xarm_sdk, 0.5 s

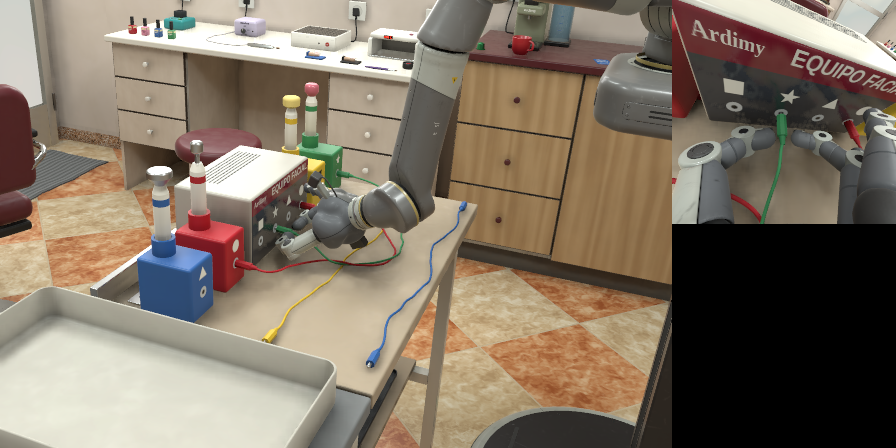R 657 250 42, 86 -18 -48, -5 -96 28, 18, tips 0 -23 158, 30 108 170, 0 19 161, -30 108 170. Camera 76 1376 651, 36 -83 -42, -91 -42 5
arm.set_servo_cartesian([656.8, 250.5, 42.2, 149.9, -56.0, 22.8])
arm.set_gripper_position(102)
arm.move_thumb(0.0, -22.7, 158.2)
arm.move_index(30.3, 108.2, 169.6)
arm.move_middle(0.0, 18.8, 160.7)
arm.move_ring(-30.3, 107.5, 170.1)

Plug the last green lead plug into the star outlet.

arm.set_servo_cartesian([654.7, 250.7, 40.0, 136.4, -61.6, 36.4])
arm.set_gripper_position(94)
arm.move_thumb(0.0, -21.3, 158.4)
arm.move_index(30.3, 124.2, 157.8)
arm.move_middle(0.0, 19.3, 160.4)
arm.move_ring(-30.3, 126.5, 155.2)
